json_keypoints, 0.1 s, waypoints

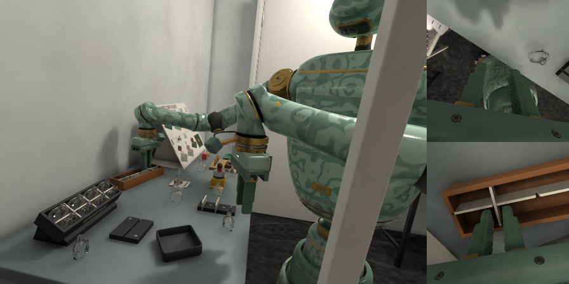R 477 -528 37, 0 1 -100, 88 48 0, 14. L 440 -9 111, 0 0 -100, -41 -91 0, 30. Base. Camera 774 332 343, -56 -80 -21, -82 56 8
{"right": {"points": [477.0, -528.7, 156.7, 462.2, -536.1, 36.7, 491.9, -520.0, 36.8]}, "left": {"points": [439.9, -9.1, 231.0, 429.6, -31.7, 111.0, 450.0, 14.0, 111.1]}, "base": [0.0, 0.0, 0.000]}

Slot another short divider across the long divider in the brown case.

{"right": {"points": [468.6, -494.3, 197.8, 453.9, -501.6, 77.8, 483.7, -485.8, 77.9]}, "left": {"points": [440.4, -9.0, 231.8, 430.1, -31.7, 111.7, 450.4, 14.0, 111.8]}, "base": [-0.2, 0.0, 0.001]}
